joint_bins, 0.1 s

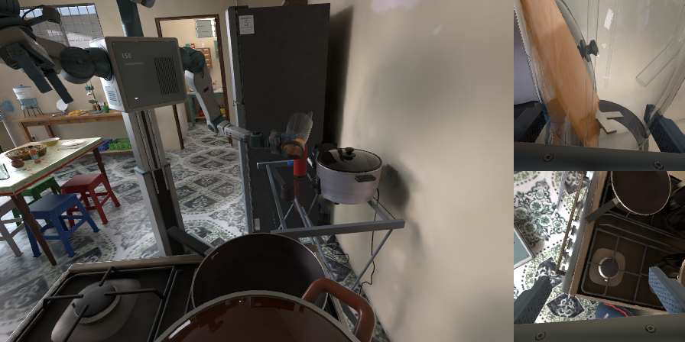R joints 13 110 131 -74 62 -27, 440 -383 1381, 40 17 -90, 86 -41 30, 110. L joints -17 25 105 -66 -23 -22, 537 441 1026, 96 29 -5, 16 -37 92, 103. Torso joints 939. Camera 1173 -497 1422, -63 65 -42, 74 67 -6

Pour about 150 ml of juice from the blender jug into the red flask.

128 128 128 128 128 128 255 128 129 129 129 127 132 217 128
